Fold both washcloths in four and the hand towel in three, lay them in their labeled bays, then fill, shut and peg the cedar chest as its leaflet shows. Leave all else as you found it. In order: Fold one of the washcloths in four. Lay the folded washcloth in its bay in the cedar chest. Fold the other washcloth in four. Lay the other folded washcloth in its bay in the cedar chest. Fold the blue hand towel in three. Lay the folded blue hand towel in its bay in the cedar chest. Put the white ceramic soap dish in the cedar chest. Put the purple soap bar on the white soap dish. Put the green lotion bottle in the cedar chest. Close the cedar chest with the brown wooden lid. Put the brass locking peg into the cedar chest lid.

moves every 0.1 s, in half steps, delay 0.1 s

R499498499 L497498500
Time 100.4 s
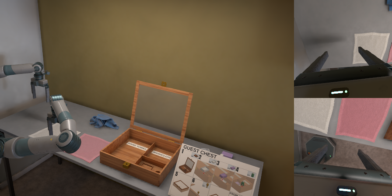C523 R372726610500600500591500459128e409684538 L302710720500600500591500459128e221656697

R497496500 L496496499
R497490500e500492503 L497492497e504496501
R497484500e500484503 L497484497e504488501
R499474499e501476501 L499476499e504480501
R497468497e501468501 L497468500e504472501
R497458497e501460501 L497460500e504464501
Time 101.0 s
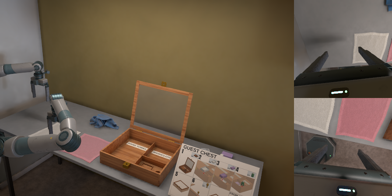C523 R372723610500600500591500459128e409682538 L302707720500600500591500459128e221654697

R496450499e500452503 L497450497e504454501
R497442500e500446503 L497442497e503448500
R497436500e500440503 L497436497e504444498
R499428499e499436504 L497430500e506442497
R499430499e500438503 L497430500e507442498
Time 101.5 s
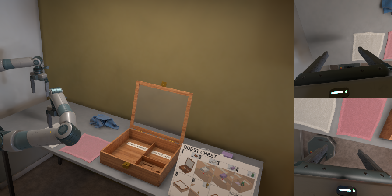C523 R372711610499600500591500459128e409670538 L302695720500600500591500459128e221642697

R499434499e500438503 L499434499e506442500
R496438499e500440503 L499436499e506442500
R496440499e500440503 L499440499e504444501
R496440499e500440503 L496440499e504444501
R497440497e500442503 L496440499e504444501
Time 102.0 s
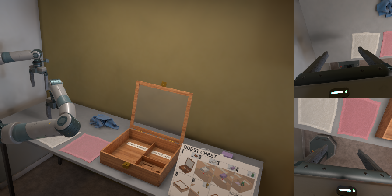C523 R372700610500600500591500459128e409660538 L302684720500600500591500459128e221632697

R499440499e500442503 L496440499e504444501
R499438499e500440503 L499438499e506444500
R497440500e500442503 L499442499e504446501
R496440499e500440503 L499440499e506446500
R496442499e500442503 L496442499e504446501
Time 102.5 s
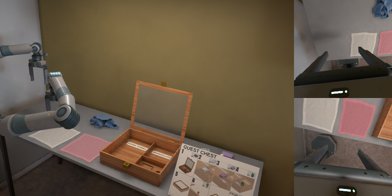C523 R372688610500600500591500459128e409648538 L302672720500600500591500459128e221620697

R497440497e499442501 L496440499e504446501
R499442499e500444503 L496442499e504446501
R499442499e500444503 L496444499e504446501
R497440500e500442503 L497442497e506446500
R496442499e500442503 L497442497e506448500
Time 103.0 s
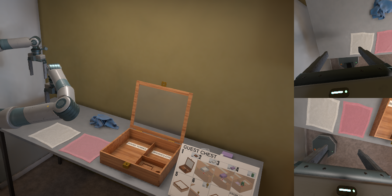C523 R373676610500600500591500459128e409636538 L302660720500600500591500459128e221608697

R496442499e500444503 L497442497e506448500
R496444499e500446503 L496444499e504450501
R497446497e500448503 L497446500e504450501
R499446499e501448501 L497446500e504450501
R499444499e500446503 L497444500e504448501
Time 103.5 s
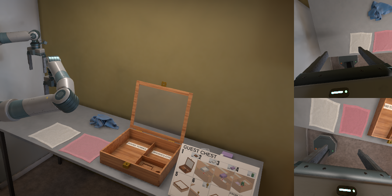C523 R372664610500600500591500459128e409623538 L302648720500600500591500459128e221595697

R497442500e500442503 L497442497e506446500
R496442499e500444503 L497444497e504448501
R496442499e500444503 L497444497e504448501
R496444499e500444503 L496444499e504448501
R496444499e500444503 L496444499e504448501
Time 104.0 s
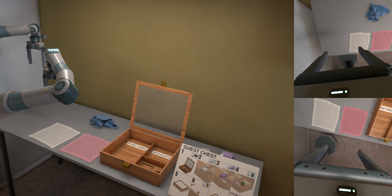C523 R372654610500600500591500459128e409614538 L302638720500600500591500459128e221586697

R496442499e500444503 L496442499e506448500
R497442497e500446503 L496444499e506450500
R497446497e500448503 L496446499e506450500
R497448497e501448501 L497448497e504452501
R497446500e500446503 L497446497e506450503
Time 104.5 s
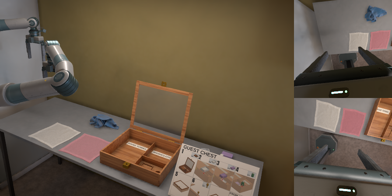C523 R372643610500600500591500459128e409603538 L302627720500600500591500459128e221575697

R497444500e500444503 L496444499e506448503
R497442500e500442503 L496442499e506448500
R496444499e500444503 L496444499e506448500
R496448499e501448501 L496448499e504450501
R496456499e501452501 L497456497e504454504
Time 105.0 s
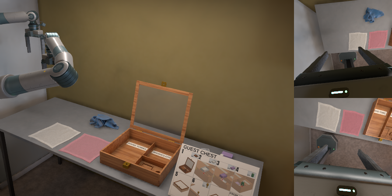C523 R372632610500600500591500459128e409592538 L302616720500600500591500459128e221564697

R497466497e501462501 L496466499e504464504
R497474497e501472501 L497476500e504476504
L496484499
hold
R497494500
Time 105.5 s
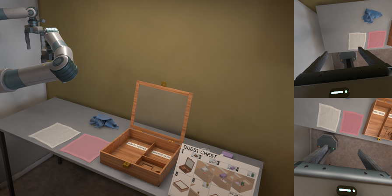C523 R372626610500600500591500459128e409584538 L302610720500600500591500459128e221556697

L496496499
hold
R496496499
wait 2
B501496500
B504488500
B507479501
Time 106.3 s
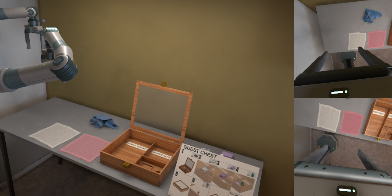C523 R373626610500600500591500459128e410584538 L302610720500600500591500459128e221556697

B509471501
B511463501
B513456500
B515450501
B516446501
